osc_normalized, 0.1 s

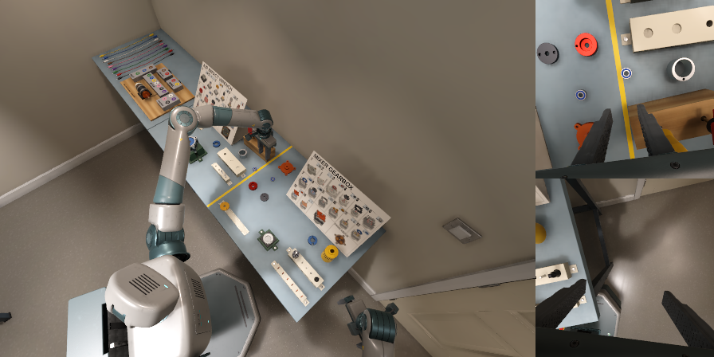R 603 -239 163, 0 0 -100, 0 -100 0, 128. L 572 589 107, -2 0 -100, -34 94 1, 42. Base. Camera 342 -123 1173, 16 46 -87, 94 -34 -1

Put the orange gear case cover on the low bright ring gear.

[0.000, 0.000, 0.000, 0.000, 0.000, 0.000, -1.00, 0.119, -0.068, -0.036, 0.000, 0.000, 0.000, 0.34, 0.000, 0.000, 0.000]
